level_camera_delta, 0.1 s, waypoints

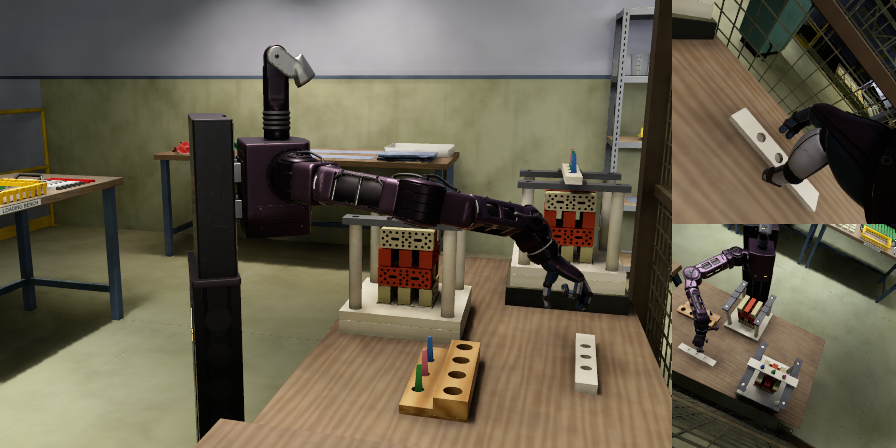R 483 472 1381, -1 100 0, 99 1 -13, 52, tips 12 7 105, 20 72 106, 5 72 106, -8 34 55, -18 33 50. Base. Camera 586, 0 21 98, 100 0 0

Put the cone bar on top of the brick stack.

R520527467500517499501t500500500i500500500m500501500r500500499l500500500 B500500500
